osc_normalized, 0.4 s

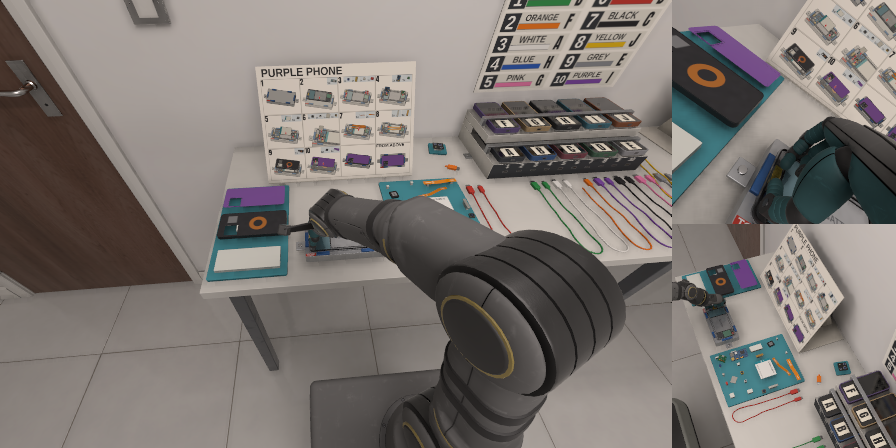R 455 169 28, -1 19 -98, 100 -6 -2, 6, tips 15 25 91, 15 50 91, 6 36 58. Base. Head -5 48. Camera 18 152 557, 67 -6 -74, -9 -100 0

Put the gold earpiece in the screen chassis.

[-0.001, -0.005, -0.019, 0.023, -0.002, 0.005, 1.00, 0.000, 0.000, 0.000, 0.000, 0.000, 0.000, 0.000, 0.000, 0.000, 0.000, 0.000, 0.000, 0.000, 0.000]
